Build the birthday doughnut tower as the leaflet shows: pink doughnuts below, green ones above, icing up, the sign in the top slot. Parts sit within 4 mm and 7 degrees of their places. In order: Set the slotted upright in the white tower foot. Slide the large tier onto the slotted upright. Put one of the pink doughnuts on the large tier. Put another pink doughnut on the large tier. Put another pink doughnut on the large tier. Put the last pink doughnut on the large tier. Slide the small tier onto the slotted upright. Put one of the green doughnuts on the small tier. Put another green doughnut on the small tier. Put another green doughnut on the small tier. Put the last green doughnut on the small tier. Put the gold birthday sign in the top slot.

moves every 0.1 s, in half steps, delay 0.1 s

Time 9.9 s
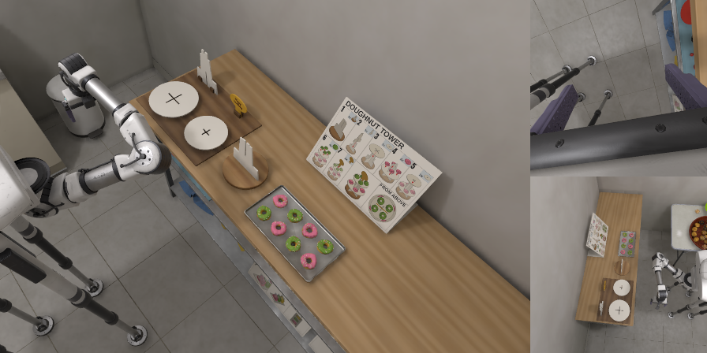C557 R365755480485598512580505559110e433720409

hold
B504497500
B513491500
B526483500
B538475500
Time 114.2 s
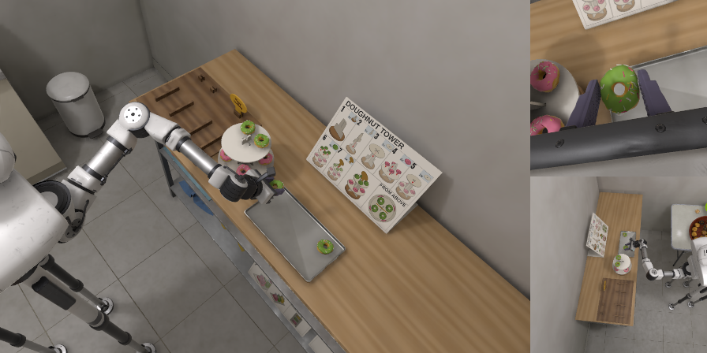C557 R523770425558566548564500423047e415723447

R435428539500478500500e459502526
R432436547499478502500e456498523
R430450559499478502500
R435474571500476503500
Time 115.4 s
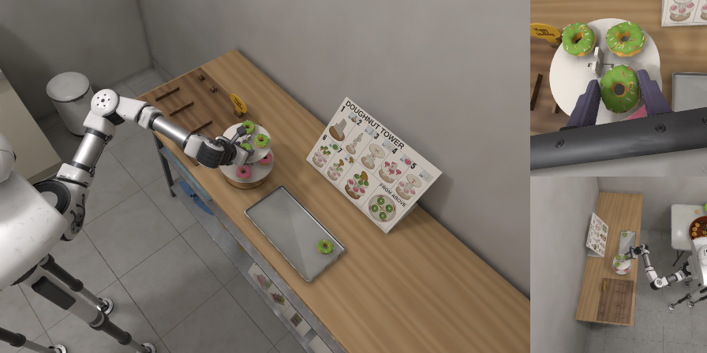C557 R499757449541567562583500444047e396721456

R500508503
R502516504
R502520504
R502516501500500500518
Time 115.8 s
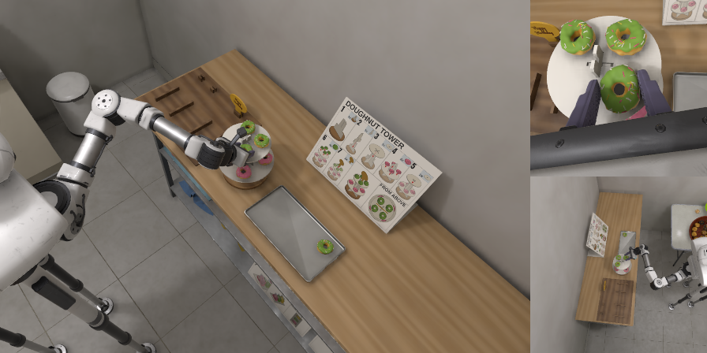C557 R499760450541567562583500444047e396723456

R500510500
hold
hold
hold
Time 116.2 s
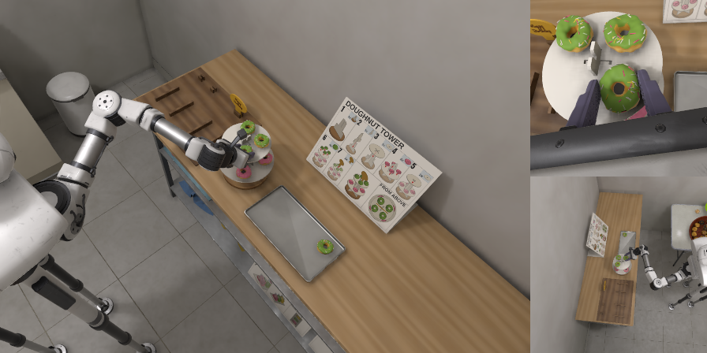C557 R499761450541567562583500444061e396723456

hold
hold
hold
hold
R500480500
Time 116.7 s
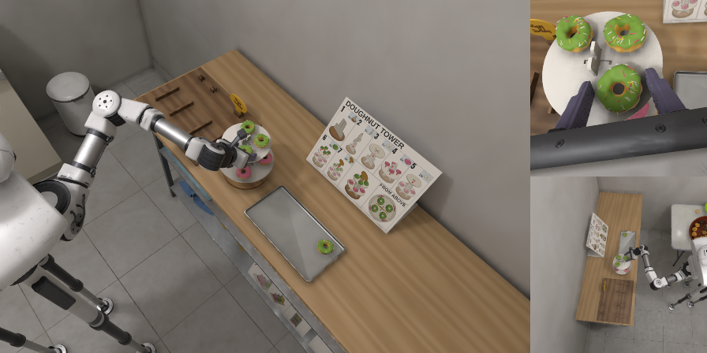C557 R499761450541567562583500444065e396723456

R503458497500502500503
R521446479500504500500
R544450459501508498500
R565470440501512498500
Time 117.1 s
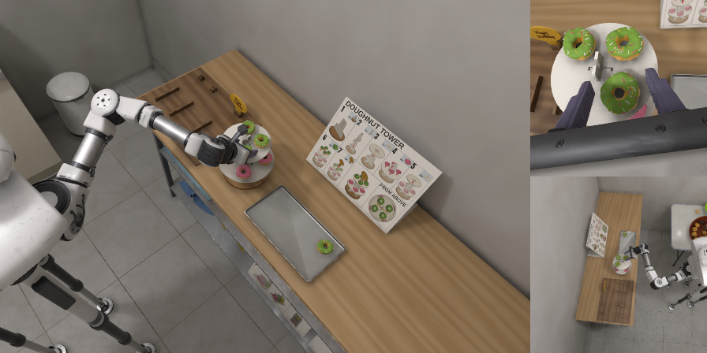C557 R502753447543567561582500443067e400719453

R576496428501514498500
R580518424501516498500
R578534425501516498500
R573548428501516498500
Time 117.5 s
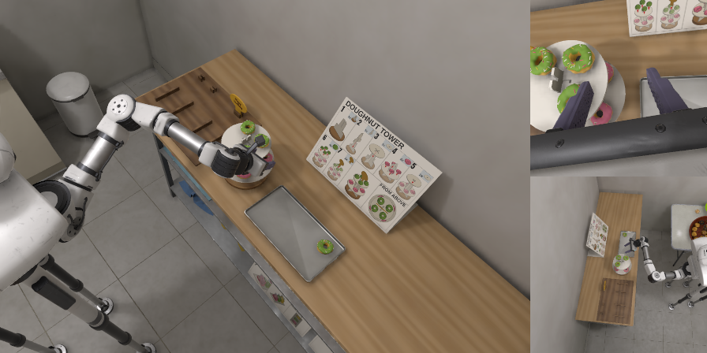C557 R518753432549566557575500434068e416721446

R570558431503518497500
R569562433501518496500
R569562433500516497500
R569562433501516498500
